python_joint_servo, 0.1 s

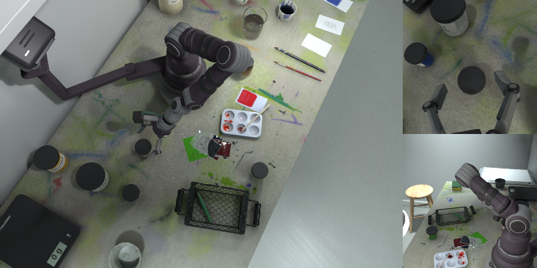R joints -35 53 -53 143 1 -10 -100, 176 -167 68, 12 -64 -76, -98 -18 0, 74. Camera 444 -87 913, -28 9 -95, 28 96 1
arm.servo_j([-0.615, 0.918, -0.922, 2.488, 0.014, -0.175, -1.753])
arm.gripper.move(0.074)

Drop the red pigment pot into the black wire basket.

arm.servo_j([-0.548, 1.019, -0.869, 2.452, -0.005, -0.245, -1.713])
